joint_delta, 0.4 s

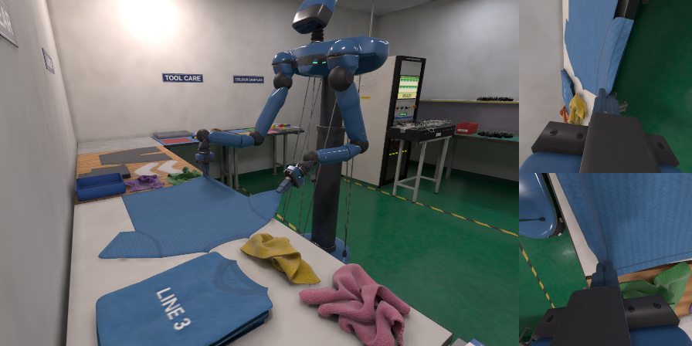R joints 10 23 80 0 -103 -100, 565 -299 827, 0 0 -100, 100 0 0, 5. L joints -4 -33 123 -10 -34 -78, 418 211 853, 84 3 -55, -55 -2 -84, 4. Torso joints 672. Base. Camera 1100 1085 1278, -52 -80 -29, -84 55 -1

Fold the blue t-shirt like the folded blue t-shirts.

R505460568500470495501 L520471562564431422502 B500500500
